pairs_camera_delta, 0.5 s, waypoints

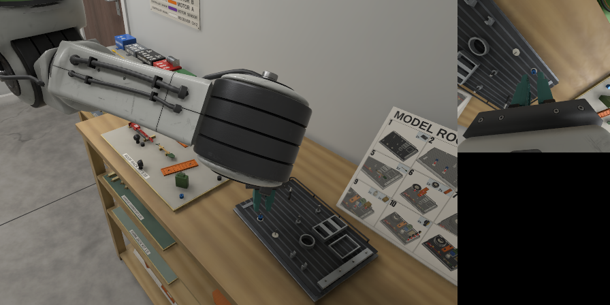R 82 126 785, -3 80 60, -100 1 -6, 18. Base. Camera 649, 3 -80 -60

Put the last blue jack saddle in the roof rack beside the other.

position x=+1 y=-27 z=-21 rotation rx=+0.0 ry=-0.4 rz=-0.2 | base forward=+0 left=+0 turn_left=+0.0
